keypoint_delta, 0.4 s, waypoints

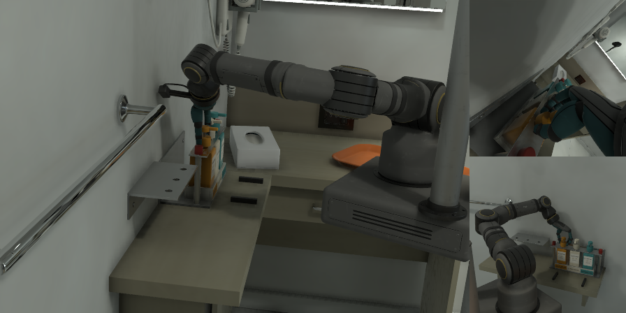R -53 431 1477, 0 100 2, 11 -2 99, 21, tips 13 20 104, 18 51 105, 3 57 106. Base. Camera 571, 2 30 95, 100 -5 0

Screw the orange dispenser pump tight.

R503500499498499493499499505t500496500i500503500m500504500 B500500500
